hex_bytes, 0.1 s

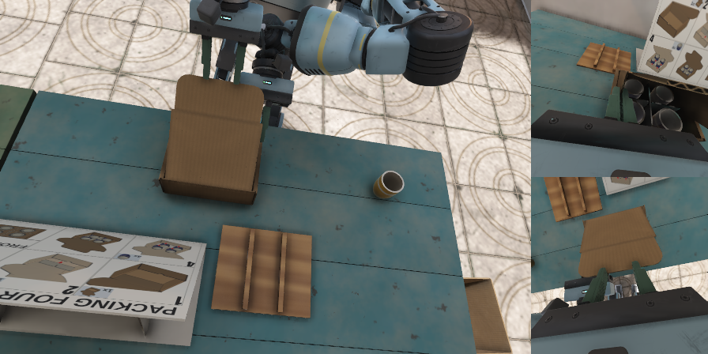R -6 467 416, -3 94 -34, -100 0 8, 44. L 78 579 360, -7 44 -89, -100 -1 8, 2. Base. Camera 697, 14 90 41, 99 -16 0

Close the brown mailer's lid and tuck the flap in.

7CA807821800800800999800800800800800800FFF800800800
